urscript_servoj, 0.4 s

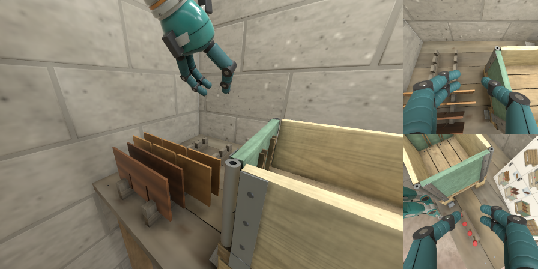R joints -6 86 31 99 -66 85 -139, 373 -465 1050, 30 45 -84, 83 -55 0, 34, tips 0 -26 146, 12 25 147, -12 25 147. L joints 107 82 -90 136 -121 62 -11, 471 190 1069, 68 -12 -73, -18 -98 -1, 38, tips 0 28 145, 12 -27 146, -12 -27 146. Torso joints 481. Base. Head 31 21. Camera 187 49 1076, 80 49 -35, 52 -85 0
servoj([-0.1087, 1.4923, 0.5360, 1.7221, -1.1586, 1.4912, -2.4230]) # right
rq_move(186) # right
set_thumb([0.000, -0.026, 0.146]) # right
set_index([0.012, 0.025, 0.147]) # right
set_middle([-0.012, 0.025, 0.147]) # right
servoj([1.8649, 1.4380, -1.5686, 2.3806, -2.1122, 1.0846, -0.1862]) # left
rq_move(179) # left
set_thumb([0.000, 0.028, 0.145]) # left
set_index([0.012, -0.027, 0.146]) # left
set_middle([-0.012, -0.027, 0.146]) # left
set_torso([0.481])
set_base([0.000, 0.000, 0.0000])
set_head([0.5492, 0.3591])

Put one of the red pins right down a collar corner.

servoj([-0.2551, 1.4162, 0.5673, 1.6910, -1.3439, 1.5161, -2.5222]) # right
servoj([1.7872, 1.7222, -1.5741, 2.3585, -2.0544, 0.8314, -0.5123]) # left
rq_move(180) # left
set_thumb([0.000, 0.027, 0.145]) # left
set_base([0.000, 0.000, -0.0006])
